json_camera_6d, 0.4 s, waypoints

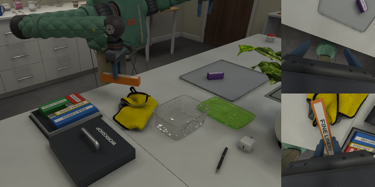R -103 -83 1017, 0 87 50, -32 48 -82, 26. L 382 -483 1386, 0 87 50, -68 36 -64, 110. Base. Camera 573, 0 -87 -50
{"right": {"position": [-0.103, -0.083, 1.017], "rotation": [0.949, 0.155, -0.275, -0.315, 0.476, -0.821], "gripper": 0.026}, "left": {"position": [0.382, -0.483, 1.386], "rotation": [0.733, 0.342, -0.588, -0.680, 0.363, -0.637], "gripper": 0.110}, "base": [0.000, 0.000, 0.000]}

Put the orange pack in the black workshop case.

{"right": {"position": [-0.232, -0.043, 0.948], "rotation": [0.832, 0.279, -0.479, -0.554, 0.409, -0.725], "gripper": 0.000}, "left": {"position": [0.382, -0.483, 1.386], "rotation": [0.733, 0.342, -0.588, -0.680, 0.362, -0.638], "gripper": 0.110}, "base": [0.000, 0.000, 0.000]}
